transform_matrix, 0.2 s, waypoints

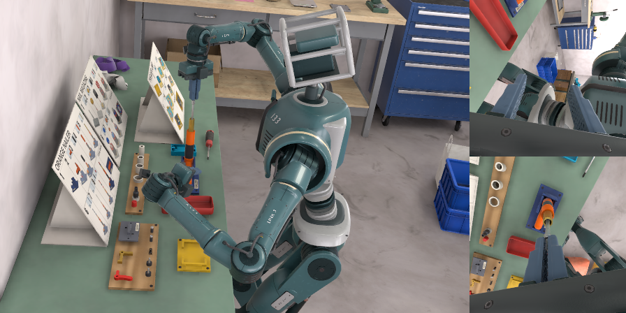R 396 -223 1115, -1 0 -100, -71 -70 0, 3. L 336 173 1028, -32 -87 -37, -39 -23 89, 55. Base. Camera 168 1683 1961, 3 -87 -48, -99 -9 11
right matrix: 0.705 -0.710 -0.005 0.396 -0.710 -0.705 -0.002 -0.223 -0.003 0.005 -1.000 1.115; gripper: 0.003
left matrix: 0.863 -0.391 -0.320 0.336 -0.428 -0.229 -0.874 0.173 0.269 0.891 -0.365 1.028; gripper: 0.055
base: 0.000 0.000 0.000

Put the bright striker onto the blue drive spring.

right matrix: 0.705 -0.709 -0.004 0.396 -0.709 -0.705 -0.001 -0.223 -0.002 0.004 -1.000 1.092; gripper: 0.000
